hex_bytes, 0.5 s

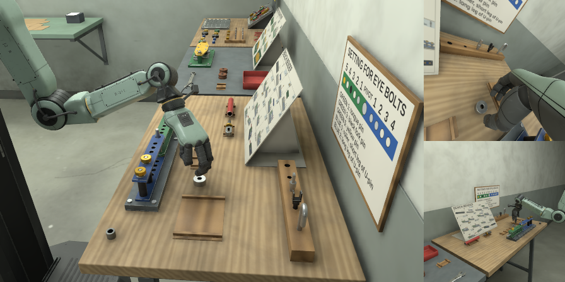R -56 554 821, -2 100 0, 58 1 -82, 48, tips 20 23 149, 31 90 150, 8 90 149, -13 48 80. Base. Camera 626, -1 50 86, 100 1 0

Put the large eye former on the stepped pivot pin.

8037FE8BE80080080095E800800800800800800800800800800800800800800800
